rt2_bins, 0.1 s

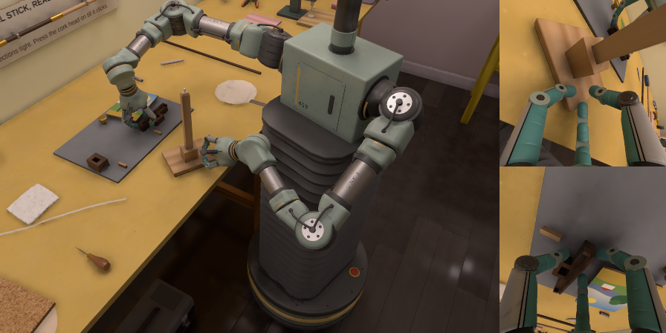R 378 -525 39, -20 -6 -98, 30 -95 0, 47, tips 0 -32 147, 28 16 146, -27 16 146. L 320 -239 39, 8 -82 -57, 5 -57 82, 24, tips 0 20 147, 17 -10 147, -17 -10 146. Base. Camera 862 523 921, -48 -51 -71, -72 69 0

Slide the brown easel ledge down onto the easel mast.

0 128 128 128 128 128 128 169 128 128 128 128 128 128 128 128 128 128 128 128 128 128 128 205 128 128 128 128 128 128 128 128 128 128 128 128
